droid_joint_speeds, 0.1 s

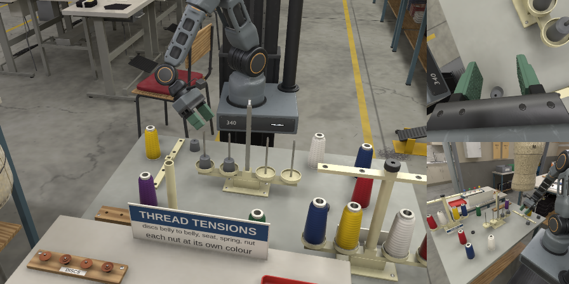R joints 45 18 127 45 65 35, 357 -124 926, 26 66 -71, 94 -35 1, 54. Torso joints 462. Camera 1496 58 1566, -84 -11 -53, -12 99 -2

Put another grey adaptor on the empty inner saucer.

[0.34, 0.61, -0.88, -1.15, 0.76, -0.76, 0.42, 0.000]
